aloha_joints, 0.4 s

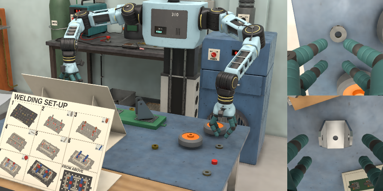R joints 50 79 -67 103 -101 76 130, 422 -405 916, 0 0 -100, 28 96 0, 73, tips 19 -45 131, 19 45 131, -19 45 131, -19 -45 131. L joints 78 54 -104 70 -88 65 -73, 519 394 861, -1 0 -100, 2 -100 0, 20, tips 19 19 131, 19 -18 131, -19 -19 131, -19 18 131. Torso joints 769. Base. Camera 1912 661 1495, -86 -38 -33, -41 91 1
[1.359, 0.951, -1.822, 1.218, -1.537, 1.135, -1.276, 0.18, 0.019, 0.019, 0.131, 0.019, -0.018, 0.131, -0.019, -0.019, 0.131, -0.019, 0.018, 0.131, 0.876, 1.373, -1.162, 1.793, -1.758, 1.326, 2.267, 0.65, 0.019, -0.045, 0.131, 0.019, 0.045, 0.131, -0.019, 0.045, 0.131, -0.019, -0.045, 0.131, 0.769, 0.000, 0.000, 0.000]

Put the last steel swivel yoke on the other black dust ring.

[1.354, 0.954, -1.820, 1.216, -1.540, 1.127, -1.303, 0.19, 0.019, 0.019, 0.131, 0.019, -0.018, 0.131, -0.019, -0.019, 0.131, -0.019, 0.019, 0.131, 0.876, 1.371, -1.163, 1.791, -1.759, 1.326, 2.266, 0.66, 0.019, -0.045, 0.131, 0.019, 0.045, 0.131, -0.019, 0.045, 0.131, -0.019, -0.045, 0.131, 0.769, 0.000, 0.000, 0.000]
